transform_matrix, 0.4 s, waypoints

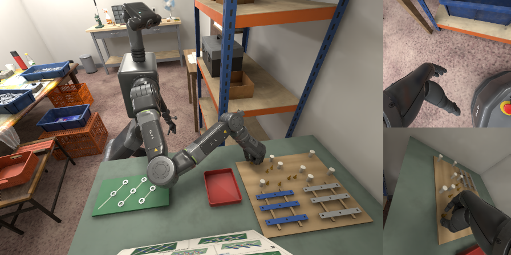R 439 -459 870, 0 0 -100, 83 -56 0, 9, tips 15 30 124, 15 64 125, 6 43 74, -10 40 66, -22 39 59. L 102 400 347, -26 -48 -84, -57 -62 53, 96, tips 15 12 123, 21 -106 124, 4 -106 125, -13 -107 122, -28 -104 102. Base. Camera 130 -885 1472, 10 76 -65, 98 -19 -6
right matrix: 0.564 0.826 0.003 0.439 0.826 -0.564 -0.002 -0.459 0.000 0.004 -1.000 0.870; gripper: 0.009; thumb: 0.015 0.030 0.124; index: 0.015 0.064 0.125; middle: 0.006 0.043 0.074; ring: -0.010 0.040 0.066; little: -0.022 0.039 0.059
left matrix: 0.778 -0.570 -0.263 0.102 -0.618 -0.624 -0.478 0.400 0.108 0.535 -0.838 0.347; gripper: 0.096; thumb: 0.015 0.012 0.123; index: 0.021 -0.106 0.124; middle: 0.004 -0.106 0.125; ring: -0.013 -0.107 0.122; little: -0.028 -0.104 0.102
base: 0.000 0.000 0.000

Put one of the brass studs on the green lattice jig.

right gripper: 0.002; thumb: 0.015 0.035 0.124; index: 0.015 0.060 0.125; little: -0.021 0.039 0.060
left matrix: 0.778 -0.570 -0.263 0.102 -0.618 -0.624 -0.478 0.400 0.109 0.535 -0.838 0.347
